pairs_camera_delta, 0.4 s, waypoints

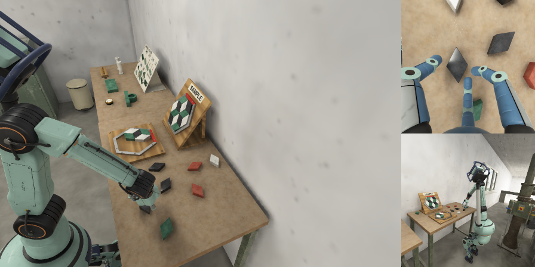R -214 277 929, -9 46 88, 100 5 7, 46, tips 0 -62 147, 13 8 147, -13 7 146. Base. Camera 871, 3 -77 -63

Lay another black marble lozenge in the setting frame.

position x=-1 y=+36 z=+25 grip=+1 index index_x=+0 index_y=+1 index_z=+0 middle middle_x=+0 middle_y=+0 middle_z=+0 | base forward=+0 left=+0 turn_left=+0.0
